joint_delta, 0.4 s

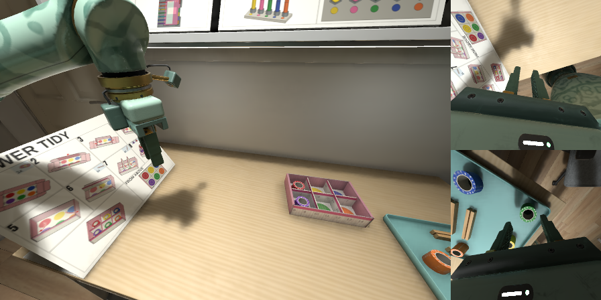R joints 105 103 -85 85 -128 114 -8, 340 -671 874, 1 0 -100, -74 -67 -1, 58. L joints 136 50 -87 114 -110 132 -14, 440 213 1056, 1 -1 -100, -56 -83 0, 24. Torso joints 185. Base. Camera 225 18 1236, 82 17 -55, 21 -98 0

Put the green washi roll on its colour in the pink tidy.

R496502501488500496489500 B500500500
